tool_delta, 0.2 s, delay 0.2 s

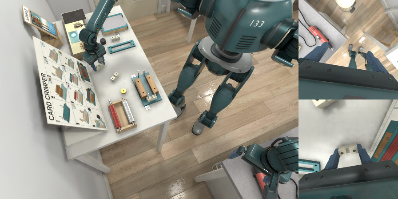R -270 812 624, 0 100 0, -67 0 -74, 50. L 335 630 74, 0 100 0, -79 0 61, 110. Base. Camera 832, 1 89 46, 100 -1 0

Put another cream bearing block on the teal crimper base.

R505498470500500503490 L500500500
